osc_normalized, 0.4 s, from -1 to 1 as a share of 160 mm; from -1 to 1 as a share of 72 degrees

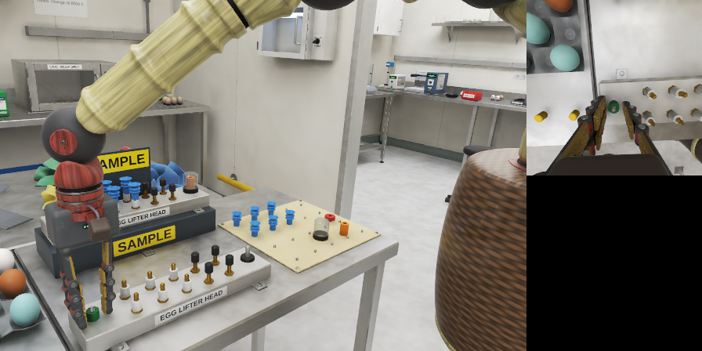R 438 660 908, -1 -1 -100, 7 -100 1, 31. Base. Camera -159 793 1319, 75 -59 -31, -60 -80 5

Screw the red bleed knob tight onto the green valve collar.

[0.006, -0.034, 0.136, 0.002, -0.001, 0.003, 0.53, 0.000, 0.000, 0.000]
